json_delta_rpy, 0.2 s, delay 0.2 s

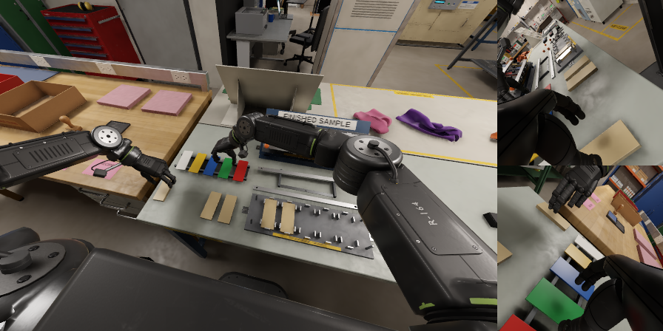R 501 195 937, 0 0 -100, 2 100 0, 49, tips 13 8 105, 20 70 106, 5 70 105, -8 34 55, -18 33 50. L 362 380 931, 0 -1 -100, -9 100 -1, 49, tips 13 -8 104, 20 -70 105, 5 -71 106, -8 -34 56, -18 -32 50. Base. Camera 127 21 1427, 60 13 -79, 22 -97 0

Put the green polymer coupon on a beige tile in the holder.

{"right": {"position": {"x": -0.4, "y": -0.2, "z": 0.0}}, "left": {"grip": 0.62}}
